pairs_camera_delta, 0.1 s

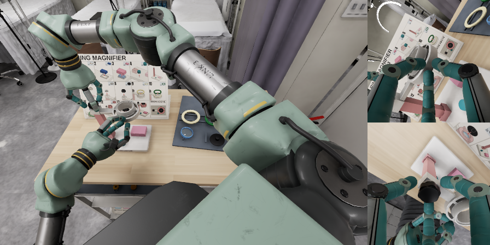R -327 -68 592, 0 66 75, 99 -11 10, 42, tips 0 -29 147, 25 14 146, -25 15 147. L -210 3 569, 39 -60 70, 81 59 5, 12, tips 0 14 147, 12 -7 146, -12 -7 146. Base. Head -40 49. Camera 1417, 0 -66 -75

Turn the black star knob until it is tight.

R: position x=+0 y=+1 z=+0 rotation rx=+0.0 ry=-23.6 rz=-27.2 grip=-1 index index_x=+0 index_y=+0 index_z=+0 middle middle_x=+0 middle_y=+0 middle_z=+0 | L: position x=+0 y=+0 z=+0 grip=+1 thumb thumb_x=+0 thumb_y=+0 thumb_z=+0 index index_x=+0 index_y=+0 index_z=+0 middle middle_x=+0 middle_y=+0 middle_z=+0 | base forward=+0 left=+0 turn_left=+0.0
